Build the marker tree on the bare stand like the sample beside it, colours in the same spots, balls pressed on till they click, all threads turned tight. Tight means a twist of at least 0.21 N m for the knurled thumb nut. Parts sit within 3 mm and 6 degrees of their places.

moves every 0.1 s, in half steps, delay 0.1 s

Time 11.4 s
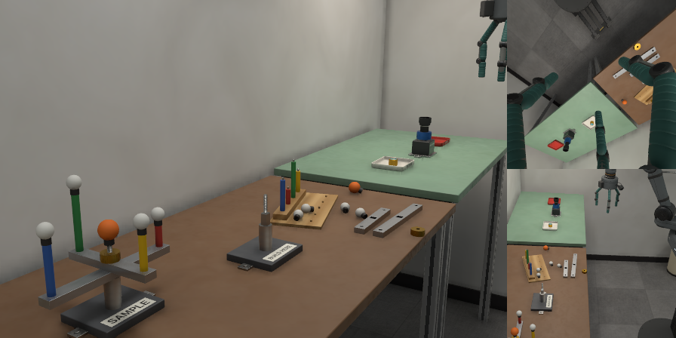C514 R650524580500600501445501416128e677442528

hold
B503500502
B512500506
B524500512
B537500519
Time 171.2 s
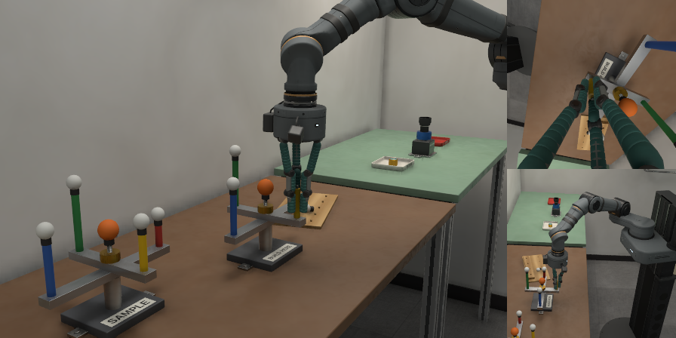C514 R520580512498600501417499445011e573479523

hold
R500502500500500500528
hold
R500500500
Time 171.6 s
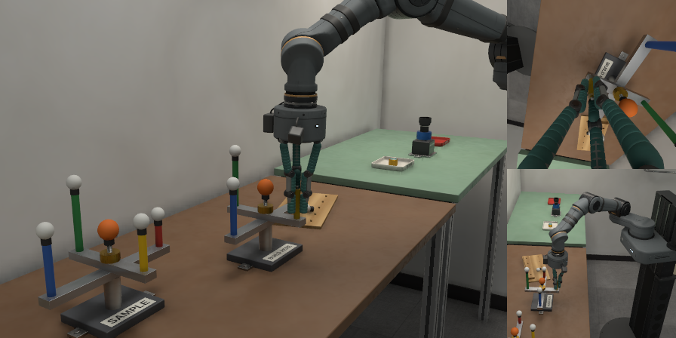C514 R520580512498600501417499445016e573479523

hold
hold
hold
hold
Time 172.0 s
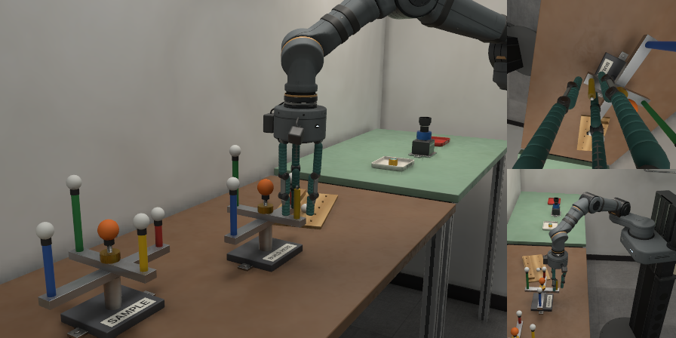C514 R520580512498600501417499445039e573479523

hold
R500480500
R500462500
R500450500
R501448501
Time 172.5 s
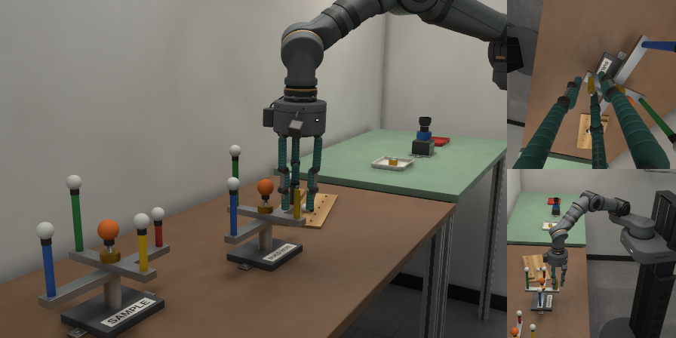C514 R520576512497600501417498445039e574476523

R500440503501502499500e510472502
R501434510501504499500e514470506
R504428531500506500500e515464519
R510432558499508499493e522466536
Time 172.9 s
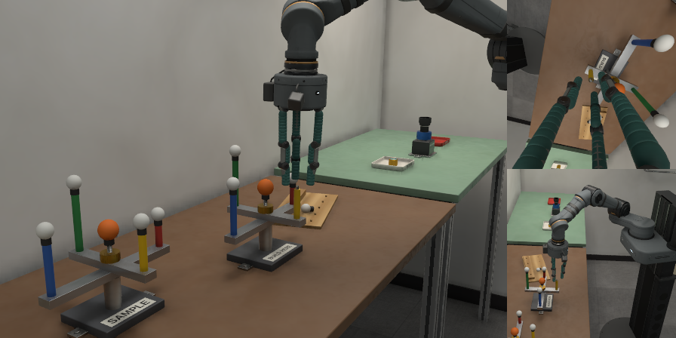C514 R520561514497600502416499446039e577467525

R515458584499510499500
R517490601499510499500
R517518604500510497500
R514532604499510499500
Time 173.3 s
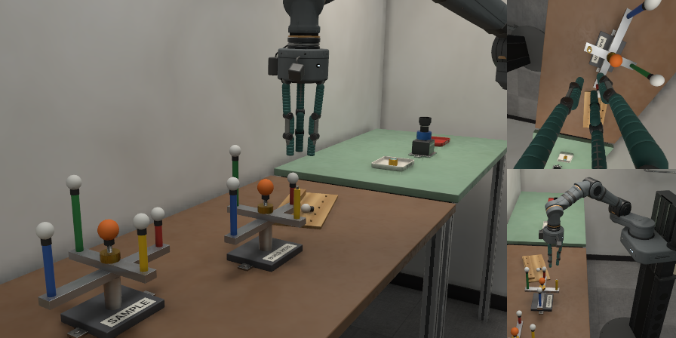C514 R523554530498600501413499452033e581464534

R515542603500510500500
R517548601500510500500
R516552594500508500500
R514556593500508500500
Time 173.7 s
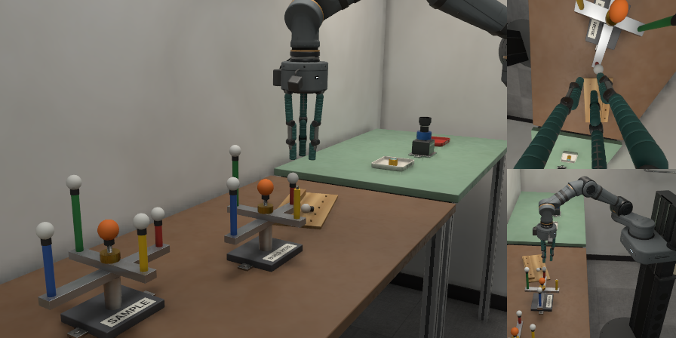C514 R526562553499600500409499458033e582468546

R514558593500510500500
R514558593500510500500e496548555
R513562588500510500500e499552552
R512564581500510500500e496552549
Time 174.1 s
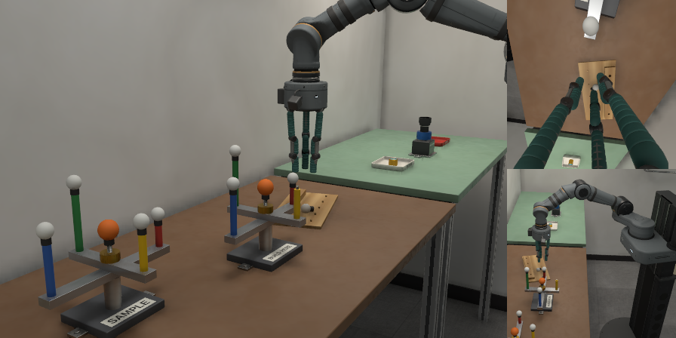C514 R530576575500600499406500465033e581479561

R508562565501508501500e495546539
R506558548501506501500e497546530
R503548524
R501536510503502500500
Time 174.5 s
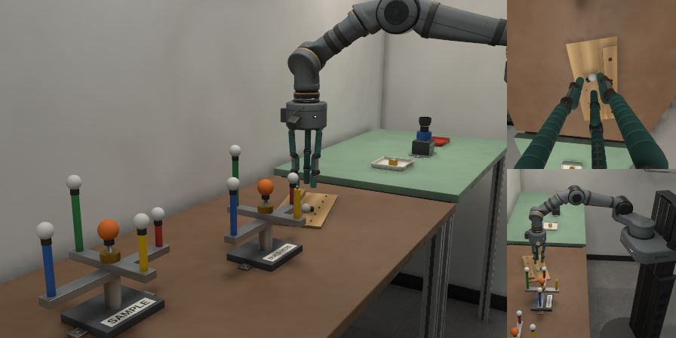C514 R532588587500600499404500470033e580487567

R499522501
R500512500
R500506500
hold
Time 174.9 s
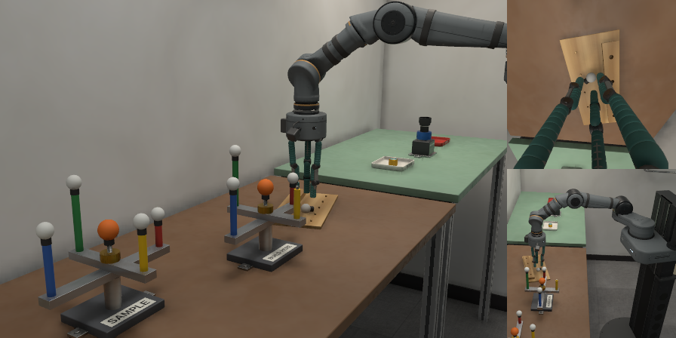C514 R532594589500600500404500471032e580491568

hold
hold
R501514501
R504530502
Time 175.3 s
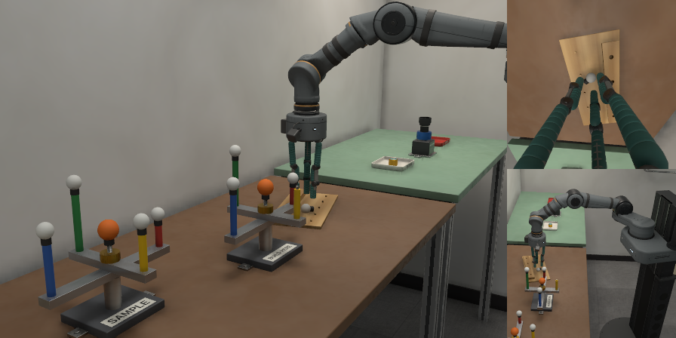C514 R532594589500600500404500471033e580492568

R504538502
R499534501499500501500
R500526500
R500518500500500500467
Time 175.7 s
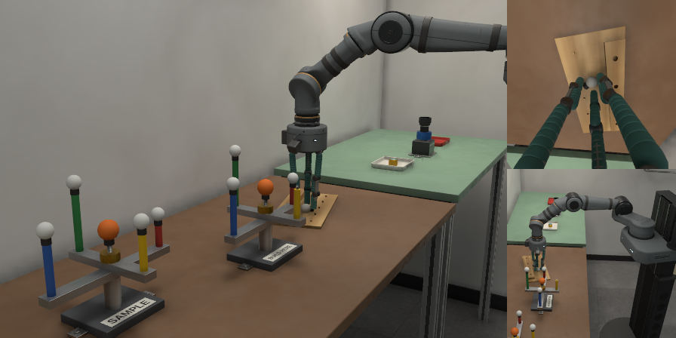C514 R533603589500600499404500471032e579497569

R500510500
R499504501
hold
R500502500
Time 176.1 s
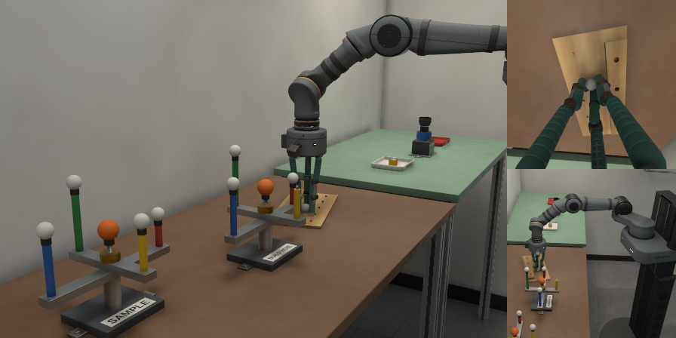C514 R533604589500600500404500471023e578498569

hold
hold
hold
hold
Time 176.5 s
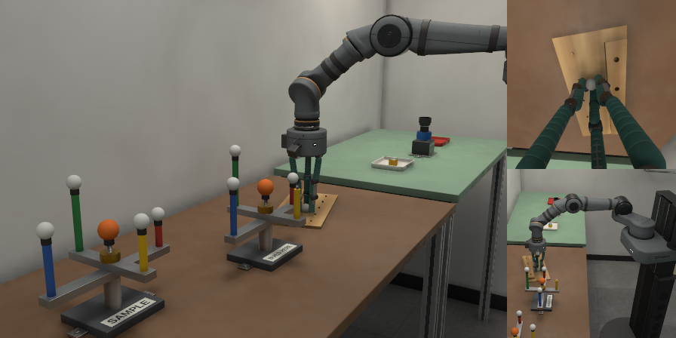C514 R533604589500600500404500471022e578498569

hold
Re487484501
Re482472501
R500502500e482476501
Re480476499
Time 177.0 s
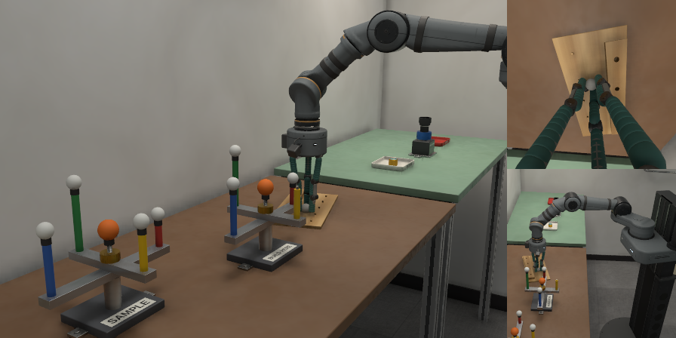C514 R533604589500600500404500471022e575494569

Re477476499
Re479478498
Re480480496
R503488494494500503500
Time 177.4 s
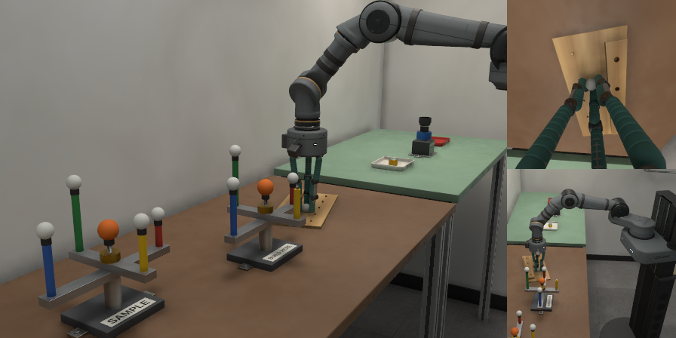C514 R533604589500600499404500471022e572490569

R508472485486500505500
R516456464471498510500
R523450439455496516500
R522444420447494522500
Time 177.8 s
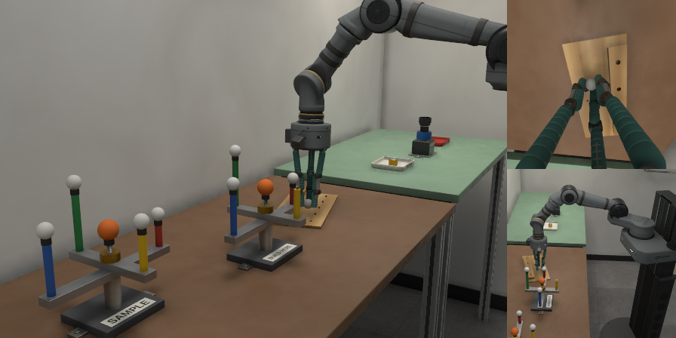C514 R535599585496599489405493471022e574484571

R515440410445494526500
R508436408451496529500
R501434409456498532500
R495434409462498535500
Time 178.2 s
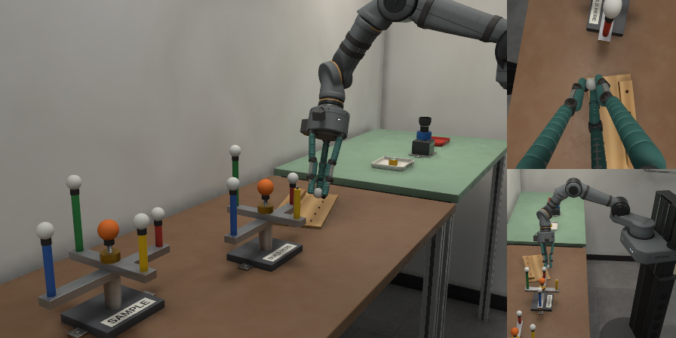C514 R538586567480587454409466475022e586479577

R491436410469500540500
R484436412477504543500
R481436414484508545500
R475440414492510548500
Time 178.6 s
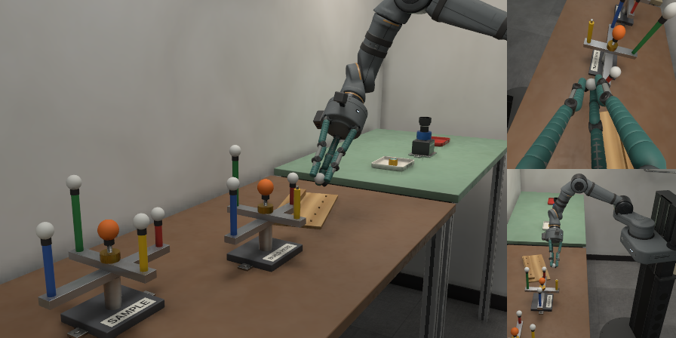C514 R536573547458566438423437486022e594474576

R468442415498514551500
R461448419503516551500
R455456422508518553500
R455472433509518549500
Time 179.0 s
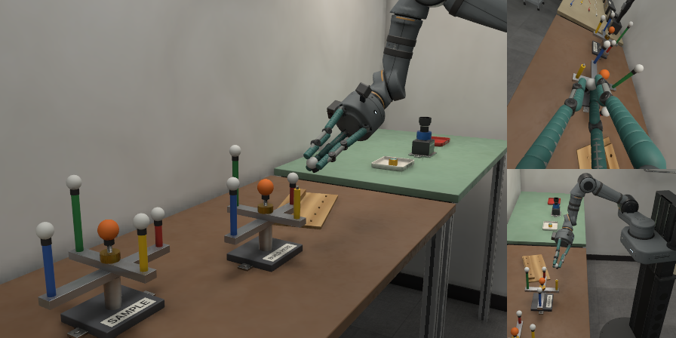C514 R530560529432544442450414493022e598472564

R457486447510518540500
R466500466507514531500
R478512479506510522500
R489518491502506511500
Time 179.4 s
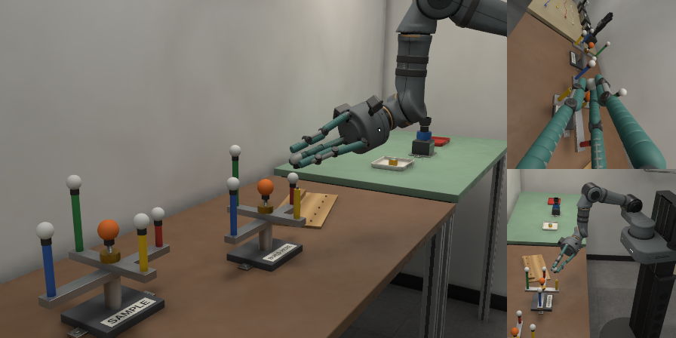C514 R520557517414523455478403491022e594483548

R496518496501502504500
R499512499
hold
hold
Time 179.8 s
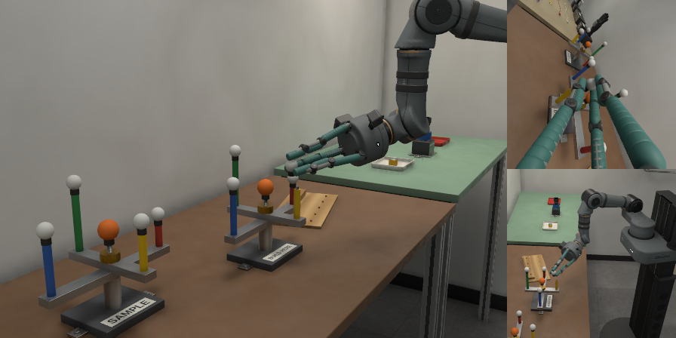C514 R519560516412521456482402490022e593487547

hold
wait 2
R501502499
R504504496
R506506495
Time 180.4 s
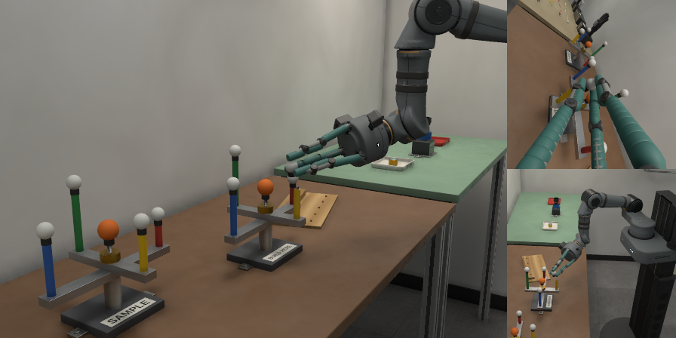C514 R519560516412521456482402490022e593487547

R506506495499500501500
R506506495
R505506493
R505506493
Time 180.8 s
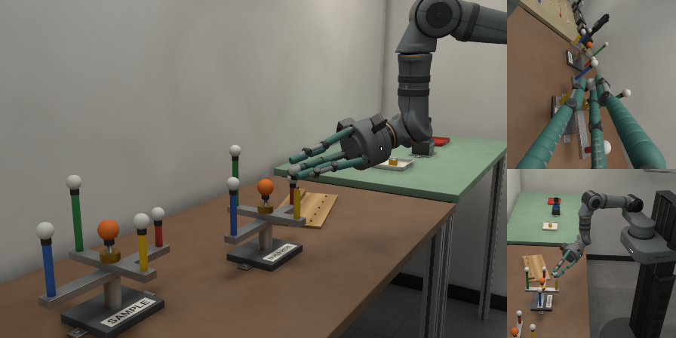C514 R521562515412520456482402491022e593488546

R506506495
R506506495
R506506495
R504506496
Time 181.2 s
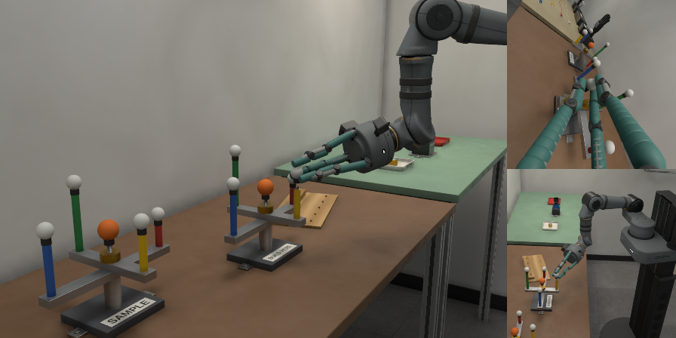C514 R522563513412520456482402491022e593490545

R501508499
R500510500
R500512500
R500514500
